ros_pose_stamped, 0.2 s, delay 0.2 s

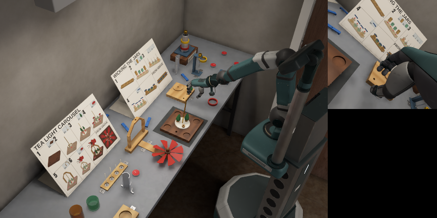R 524 149 113, 20 5 -98, 94 28 21, 36, tips 15 21 124, 24 73 126, 7 73 126. Base. Camera -475 1312 1477, 52 -49 -70, -68 -74 1
pose: {position: {x: 0.5237, y: 0.1490, z: 0.1129}, orientation: {x: 0.594, y: 0.797, z: 0.082, w: 0.067}}
gripper: {position: 0.0364}
thumb: {thumb_x: 0.0148, thumb_y: 0.0213, thumb_z: 0.1245}
index: {index_x: 0.0243, index_y: 0.0727, index_z: 0.1259}
middle: {middle_x: 0.0068, middle_y: 0.0728, middle_z: 0.1257}
base: {forward: 0.0000, left: 0.0000, turn_left: 0.000}

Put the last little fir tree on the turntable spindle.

pose: {position: {x: 0.5764, y: 0.1069, z: 0.1074}, orientation: {x: 0.572, y: 0.811, z: 0.032, w: 0.120}}
gripper: {position: 0.0365}
thumb: {thumb_x: 0.0150, thumb_y: 0.0216, thumb_z: 0.1245}
index: {index_x: 0.0243, index_y: 0.0726, index_z: 0.1259}
middle: {middle_x: 0.0068, middle_y: 0.0728, middle_z: 0.1256}
